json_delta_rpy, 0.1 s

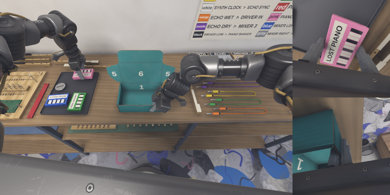R 452 18 37, -4 42 -91, -99 -12 -2, 3. L 637 448 51, -1 2 -100, 95 30 0, 71. Base. Head 7 55. Camera 123 9 600, 57 7 -82, 12 -99 0

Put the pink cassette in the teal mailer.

{"right": {"grip": 0.00}, "left": {"position": {"x": -14.8, "y": -15.1, "z": 14.8}, "rotation": {"roll": 0.0, "pitch": -0.1, "yaw": -1.1}, "grip": 0.58}}
